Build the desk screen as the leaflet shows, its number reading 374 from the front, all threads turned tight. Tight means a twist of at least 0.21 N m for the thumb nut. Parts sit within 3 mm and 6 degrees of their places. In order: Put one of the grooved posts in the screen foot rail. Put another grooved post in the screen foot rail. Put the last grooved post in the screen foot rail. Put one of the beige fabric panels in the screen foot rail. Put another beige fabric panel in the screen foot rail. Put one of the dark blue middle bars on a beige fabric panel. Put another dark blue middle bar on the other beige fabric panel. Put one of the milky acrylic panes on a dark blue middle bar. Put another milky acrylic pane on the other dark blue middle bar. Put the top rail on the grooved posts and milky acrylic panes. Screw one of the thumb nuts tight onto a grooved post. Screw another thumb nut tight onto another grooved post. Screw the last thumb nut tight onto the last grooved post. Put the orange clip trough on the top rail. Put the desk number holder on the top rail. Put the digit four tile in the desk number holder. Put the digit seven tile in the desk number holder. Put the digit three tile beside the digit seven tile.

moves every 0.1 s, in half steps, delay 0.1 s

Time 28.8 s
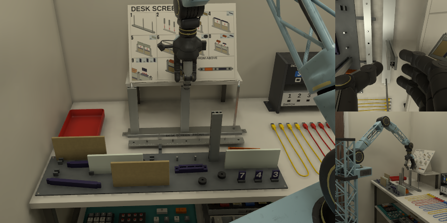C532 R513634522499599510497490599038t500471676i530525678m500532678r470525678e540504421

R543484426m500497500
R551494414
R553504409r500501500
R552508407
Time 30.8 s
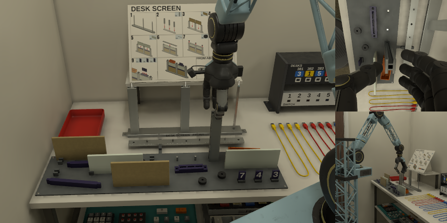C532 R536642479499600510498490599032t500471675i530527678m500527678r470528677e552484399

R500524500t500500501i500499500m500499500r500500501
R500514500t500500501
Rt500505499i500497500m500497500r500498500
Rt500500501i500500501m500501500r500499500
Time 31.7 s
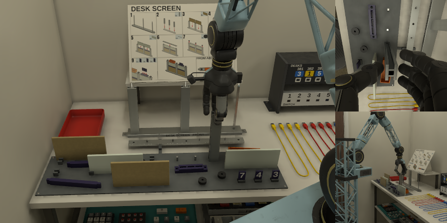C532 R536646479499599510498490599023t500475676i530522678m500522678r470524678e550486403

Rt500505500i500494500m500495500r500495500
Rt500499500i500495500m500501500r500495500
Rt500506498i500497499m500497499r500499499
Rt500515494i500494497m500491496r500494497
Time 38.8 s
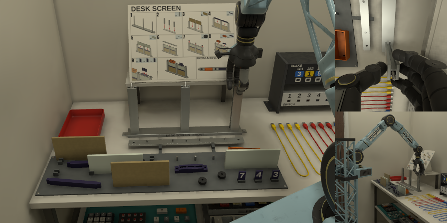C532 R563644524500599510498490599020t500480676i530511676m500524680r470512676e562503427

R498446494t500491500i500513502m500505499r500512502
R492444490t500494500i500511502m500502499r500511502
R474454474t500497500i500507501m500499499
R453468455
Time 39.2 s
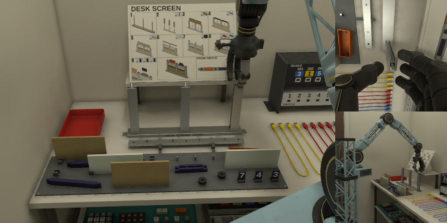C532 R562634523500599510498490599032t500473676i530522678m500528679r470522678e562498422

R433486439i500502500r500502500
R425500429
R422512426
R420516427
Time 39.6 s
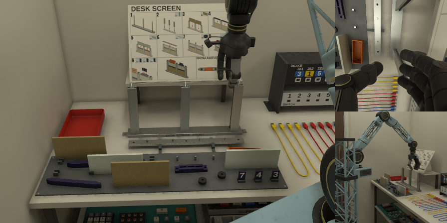C532 R550630511499599510498489599031t500472676i530526678m500527678r470526678e557492413

R418520428
R419524430
R418526432498500501500
R418528432
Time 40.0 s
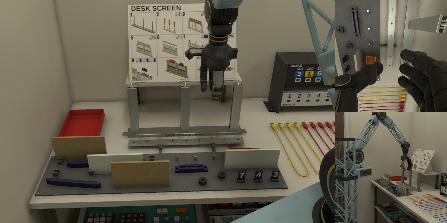C532 R533634496500599510498490599031t500472676i530526678m500527678r470526678e549488405

R418530432
R418530434
R417530437
R417532437498500501500
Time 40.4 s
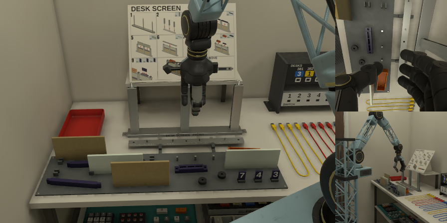C532 R516640482499600510498490599031t500472676i530526678m500527678r470526678e540488400

R417534435
R417536437
R417536437
R420538438
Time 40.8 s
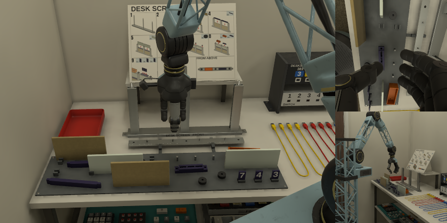C532 R498648469499600509498491600031t500472676i530526678m500527678r470526678e530490396

R424538438
R432538440
R445536445
R458532452498498501500
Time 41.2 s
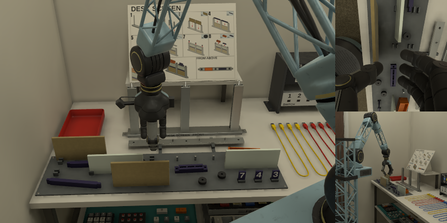C532 R482656456499600509498491600031t500472676i530526678m500527678r470526678e518493393

R475524465
R487518475
R496508486500500500500
R500502496
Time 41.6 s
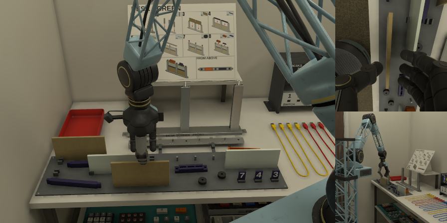C532 R475662448499600508497492600031t500472676i530526678m500527678r470526678e512496390

hold
hold
R500518500t500502500i500499500m500498500r500498500
R500536500t500505500i500495500m500495500r500495500
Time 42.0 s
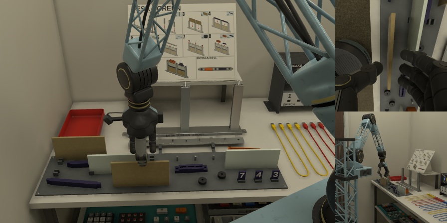C532 R475662448499600508497492600031t500472676i530526678m500527678r470526678e512496391

R501544502
R501536502t500505500i500495500m500495500r500495500
R500520500t500504500i500496500m500495500r500496500
Rt500506498i500497499m500497499r500497499
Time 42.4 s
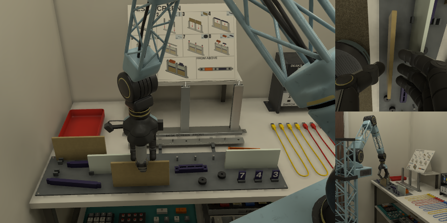C532 R475669448499600508497492600022t500476676i530521678m500522678r470521678e509501394

Rt500501500i500499500m500499500r500499500
Rt500503499i500499500m500499500r500499500
Rt500500501
Rt500503500i500496500m500496500r500496500
Rt500503500i500496500m500496500r500496500
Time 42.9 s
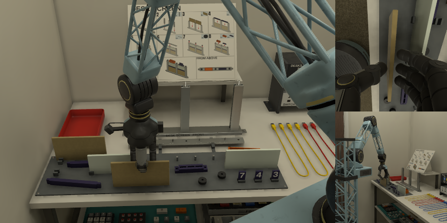C532 R475670448499600508497492600015t500480675i530519678m500519678r470519678e509501395

Rt500504500i500496500m500496500r500495500
Rt500504500i500496500m500496500r500495500
Rt500504500i500496500m500496500r500495500
Rt500504500i500496500m500495500r500495500
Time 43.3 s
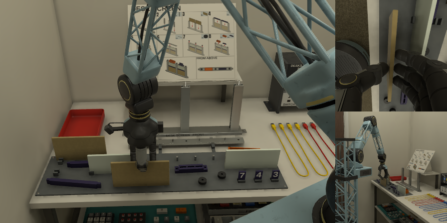C532 R475670448499600508497492600007t500484675i530514678m500515678r470514678e509501395

Rt500499500i500501500m500495500r500501500
Rt500502499i500499499m500499499r500499499
Rt500507497i500497498m500498498r500497498
Rt500512495i500494498m500496498r500494498
Rt500512495m500495498
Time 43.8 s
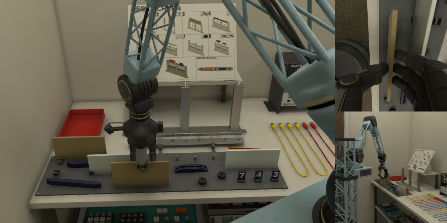C532 R475670448499600508497492600004t500485676i530513678m500512678r470512678e509501395

R500498500
R500486500t500510496r500494498
R503472501
R509454507
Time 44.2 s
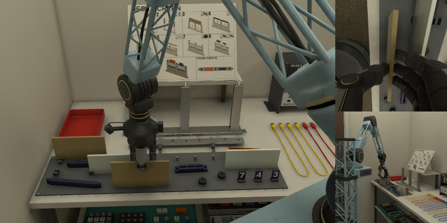C532 R475669448499600508497492600003t500485675i530513678m500512678r470512678e509501394

R520442516
R534430529
R547426541
R556426550
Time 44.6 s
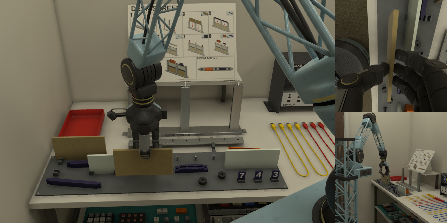C532 R479658451499600509497491600003t500485675i530513678m500512678r470511678e516494391

R558430556
R560432560
R561434563
R562436565
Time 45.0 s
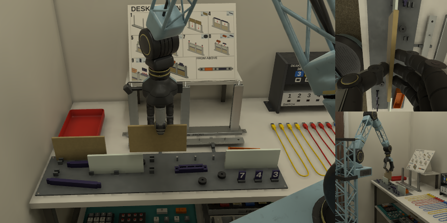C532 R491643462499600508497492600003t500485675i530513678m500512678r470511678e529487390

R562438565
R560438566
R561440568
R561442568
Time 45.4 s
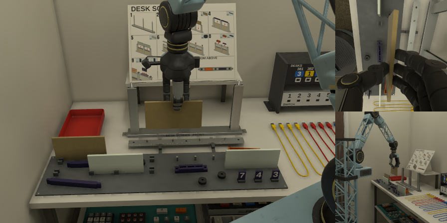C532 R504629476499600508497492600003t500485675i530513678m500512678r470511678e538483391

R562444570
R560444572
R561446574
R560450577
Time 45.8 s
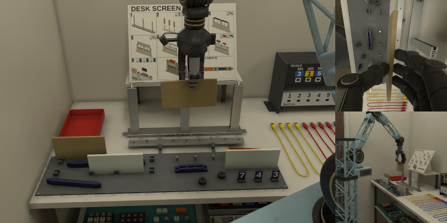C532 R519616492499600508497492600003t500486675i530513678m500512678r470512678e546483395

R561454579
R560460581
R560468581
R555490581
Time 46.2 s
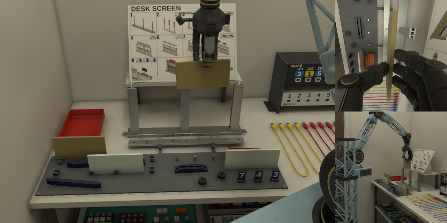C532 R531606509499600508497492600003t500486675i530513678m500512678r470512678e551487403

R546512574
R529536555
R516548534
R504544516
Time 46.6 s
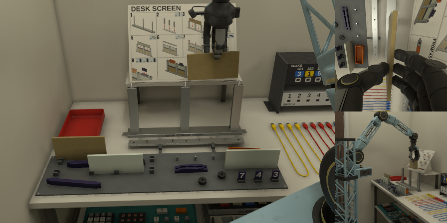C532 R540610522500600508497492600003t500486675i530513678m500512678r470512678e552494414

R500532506
R498516501
R500504500
hold
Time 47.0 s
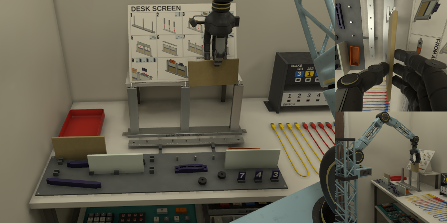C532 R540616524500600508497492600003t500486675i530513678m500512678r470512678e551496416

hold
R500500500
R501504502503498501500
R501508502
R501510502
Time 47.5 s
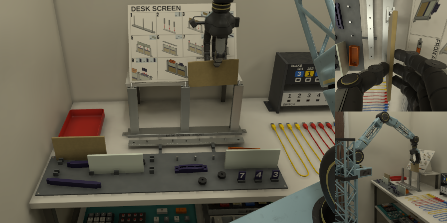C532 R540617524499600509497491599003t500486675i530513678m500512678r470512678e551495416

R500510500
R500512500
R502498499i500493497
hold
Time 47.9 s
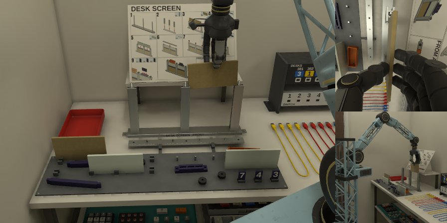C532 R539618524499600510496490599003t500486675i530513678m500512678r470511678e551496416

hold
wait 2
R500500500
hold
R500496500
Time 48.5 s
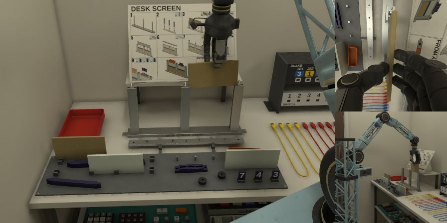C532 R540618524499600510496490599003t500486675i530512678m500512678r470512678e552496416

R502492499499500503500
hold
hold
hold
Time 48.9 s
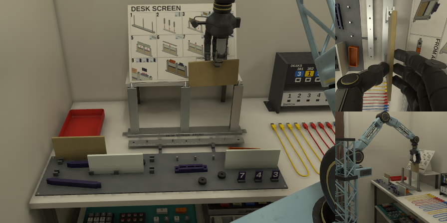C532 R540617524498600509497491600003t500486675i530512678m500512678r470512678e552495416

hold
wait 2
R498500501
R498504501
R498508501
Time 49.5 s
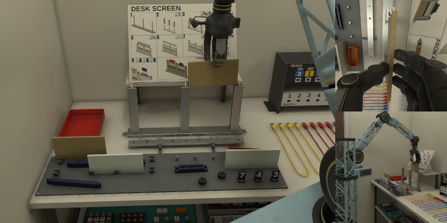C532 R540617524498600509497491600003t500486675i530512678m500512678r470512678e552495416

R499510498
R499510498
R500508500
hold
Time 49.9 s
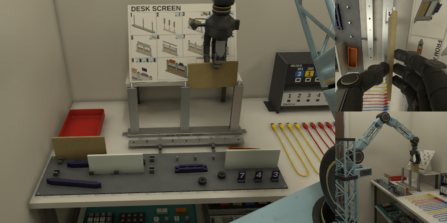C532 R540619524498600509497491600003t500486675i530512678m500512678r470512678e552496417

hold
hold
R499516498502502499500
R499536498
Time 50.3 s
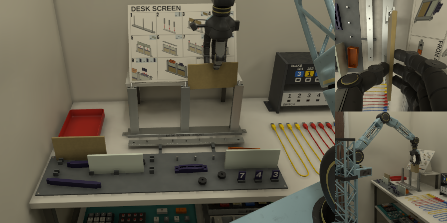C532 R540619525498600509497491600003t500486675i530512678m500512678r470512678e552496417

R499558498504500500500
R502570499509498501500
R501580497511500500500
R499584498511500500500
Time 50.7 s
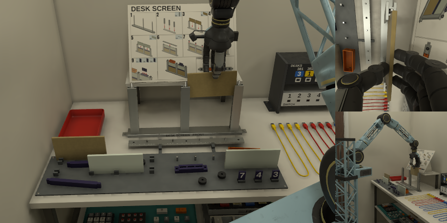C532 R540632525498599513497487599003t500486675i530512678m500512678r470512678e551500421

R499588498511500500500
R499588498512500502500
R498586496
R499584498504498500500t500509497i500494498r500493497
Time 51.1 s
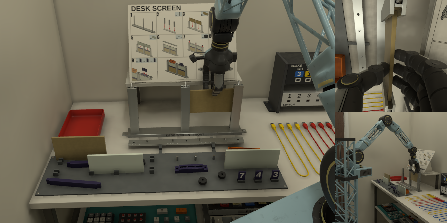C532 R540648524498598519497481598003t500486675i530512678m500512678r470512678e549504425

R498574501
R497560499
R497540499503500501500
R497528499
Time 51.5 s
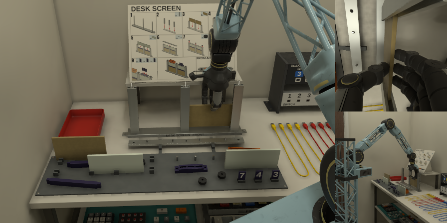C532 R540664524498598521496479598003t500486675i530513678m500512678r470512678e549512431

R498514501
hold
hold
R497508499t500504499i500497499m500497499r500496499
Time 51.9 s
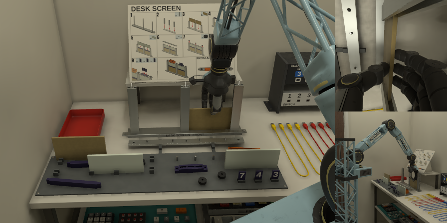C532 R540667524497598522497478597003t500486675i530513678m500512678r470512678e549513433

Rt500499500i500499500m500499500r500500501
Ri500501500m500501500r500501500
R500502500t500499500
R502480499i500501500m500501500r500501499
R502456499t500499500i500501500m500502500r500502500
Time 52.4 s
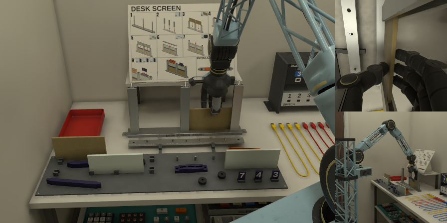C532 R539668524497598522496478598006t500484676i530514678m500514678r470513678e549514433

R499436498t500495500i500505500m500505500r500506500
R496426495497500499500t500494500m500505500r500506500
R488412486t500495500
R476406473497500499500
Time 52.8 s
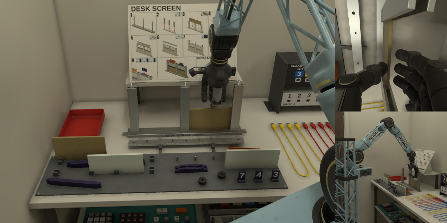C532 R539654524497598521496479598015t500480676i530518678m500518678r470518678e549504425

R455416454497500499500t500499500
R436438440496502500500
R417466435
R408484434495500498500
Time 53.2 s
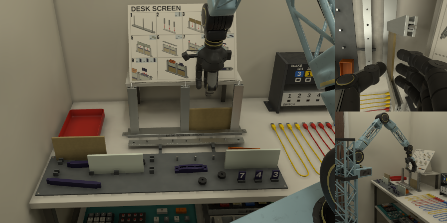C532 R531639515497598520497480598017t500478676i530519678m500519678r470520678e546496415

R401500439
R398508447496500500500
R396514452496500500500
R394516458496500500500
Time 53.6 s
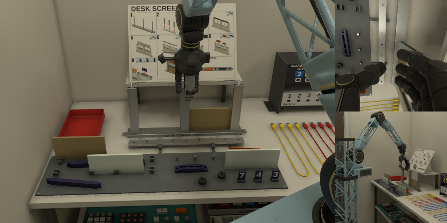C532 R511638502498598518497482598017t500478676i530519678m500519678r470520678e535494407

R391520461496500500500
R390518466
R390518470498500501500
R389518473496500500500
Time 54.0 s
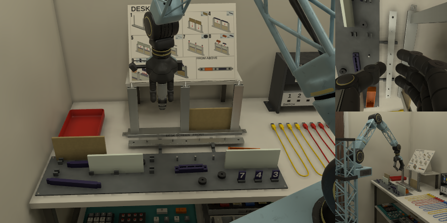C532 R488641494499599515497485599017t500478676i530519678m500519678r470520678e523498404

R387518478
R386520482
R387520484498500501500
R388520486496500502500
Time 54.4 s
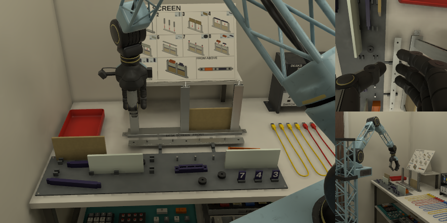C532 R464645489499599513497487599017t500478676i530519678m500519678r470520678e510505402

R387522489
R388524490498502501500
R390528490498500501500
R398532490498500501500
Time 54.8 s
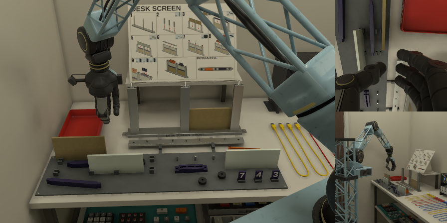C532 R440650486499599510498489599017t500478676i530519678m500519678r470520678e498516402

R415536488498500501500
R436538488498500501500
R462536488
R483528490
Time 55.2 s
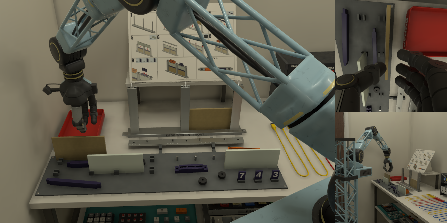C532 R422657484500600509498491600017t500478676i530519678m500519678r470520678e488529403

R495514493
hold
hold
hold
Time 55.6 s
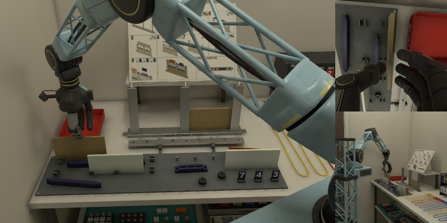C532 R420661482499600509498491600017t500478676i530519678m500519678r470520678e486532403

hold
R500518500t500501500i500499500m500499500r500499500
R500536500t500503499i500498499m500498499r500498499
R500544500t500501500i500499500m500499500r500499500
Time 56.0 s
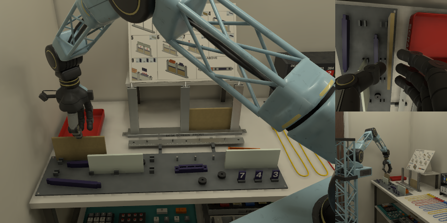C532 R420663482499600509498491600017t500478676i530519678m500519678r470519678e486534404

R500536500
R500520500
hold
R500500500
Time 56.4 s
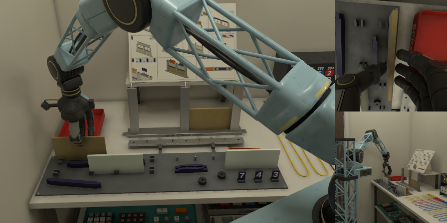C532 R419670482499600509498491600015t500479676i530518678m500518678r470519678e484537405

hold
Rt500501500i500498500m500498500r500498500
Rt500505500i500495500m500495500r500495500
Ri500495500m500495500r500495500
Ri500495500m500495500r500495500
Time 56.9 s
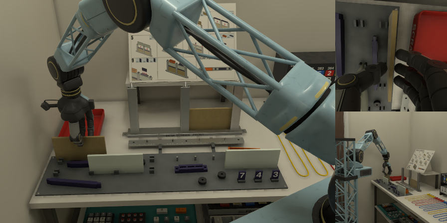C532 R419670482499600509498491600011t500481676i530516678m500516678r470516678e484537405

Rt500505500i500495500m500494500r500495500
Ri500495500m500494500r500495500
Rt500499500i500499500m500499500r500494500
Rt500504498i500498499m500498499r500498499
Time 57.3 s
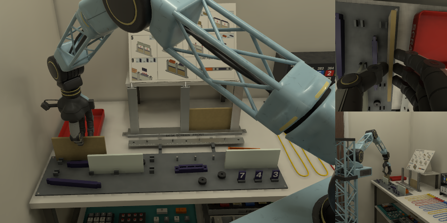C532 R419669482499600509498491600004t500484676i530512679m500511679r470512679e484537405

Rt500509496i500496498m500496498r500497498
Rt500514494i500494497m500494497r500496497
R500498500t500512495
R500486500t500512495m500494497r500494497
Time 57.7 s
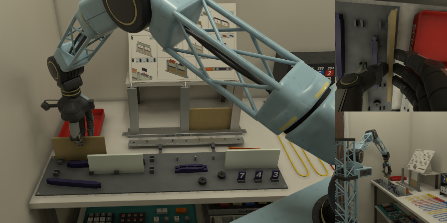C532 R419670482499600509498491600003t500485675i530511678m500511678r470511678e484537405

R503468501r500494498
R511448500
R522432502
R548426506
